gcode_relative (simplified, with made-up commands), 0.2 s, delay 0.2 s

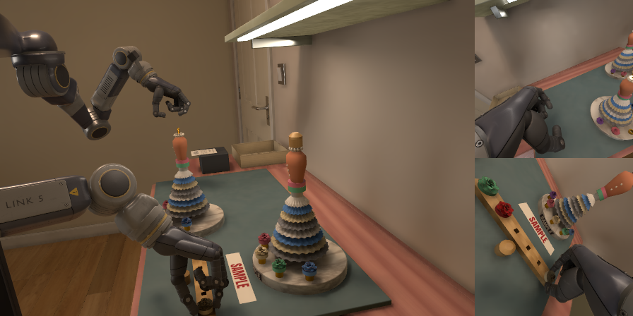R 432 -343 878, 6 -34 -94, 98 17 0, 11, tips 15 27 124, 15 63 126, 6 44 74, -10 40 66, -21 39 59. L 408 234 1102, 0 -34 -94, -100 0 0, 22, tips 17 -21 107, 17 -72 108, 6 -44 74, -10 -40 66, -21 -39 60. Base. Camera 422 -805 1245, 16 95 -27, 98 -19 -7

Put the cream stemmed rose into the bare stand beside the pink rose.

T1 G91 G1 X0.2 Y-0.1 Z10.0 A0.0 B0.0 C0.0 S0.0
T1 M100 (middle) 0.0 0.2 -1.2
T1 M100 (ring) 0.0 0.0 -1.2
T1 M100 (little) 1.0 0.0 0.0
T2 G91 G1 X0.0 Y0.0 Z0.0 A0.0 B0.0 C0.0 S21.9
